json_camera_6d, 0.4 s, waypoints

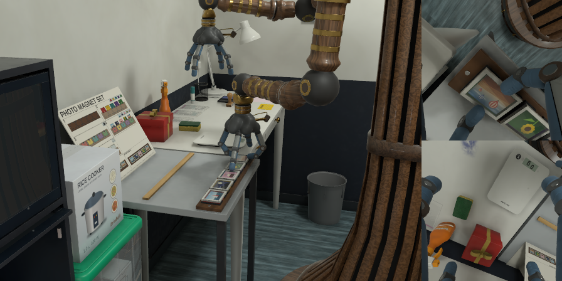R -9 -306 2042, 0 95 30, -53 26 -81, 195, tips 0 -110 179, 109 0 179, 0 109 179, -109 0 179. L 116 68 1798, 0 95 30, 96 9 -28, 41, tips 0 31 159, 141 0 162, -1 -30 159, -144 0 159. Base. Camera 631, 0 -95 -30
{"right": {"position": [-0.009, -0.306, 2.042], "rotation": [0.849, 0.159, -0.505, -0.529, 0.257, -0.809], "gripper": 0.195, "thumb": [0.000, -0.110, 0.179], "index": [0.109, 0.000, 0.179], "middle": [0.000, 0.109, 0.179], "ring": [-0.109, 0.000, 0.179]}, "left": {"position": [0.116, 0.068, 1.798], "rotation": [0.295, -0.290, 0.911, 0.956, 0.094, -0.280], "gripper": 0.041, "thumb": [0.000, 0.031, 0.159], "index": [0.141, 0.000, 0.162], "middle": [-0.001, -0.030, 0.159], "ring": [-0.144, 0.000, 0.159]}, "base": [0.000, 0.000, 0.000]}

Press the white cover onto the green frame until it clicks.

{"right": {"position": [-0.011, -0.306, 2.043], "rotation": [0.848, 0.159, -0.505, -0.529, 0.257, -0.809], "gripper": 0.195, "thumb": [0.000, -0.110, 0.179], "index": [0.109, 0.000, 0.179], "middle": [0.000, 0.109, 0.179], "ring": [-0.109, 0.000, 0.179]}, "left": {"position": [0.117, 0.039, 1.784], "rotation": [0.293, -0.292, 0.910, 0.956, 0.090, -0.279], "gripper": 0.102, "thumb": [0.000, 0.064, 0.178], "index": [0.145, 0.000, 0.158], "middle": [0.000, -0.063, 0.178], "ring": [-0.145, 0.000, 0.158]}, "base": [0.000, 0.000, 0.000]}
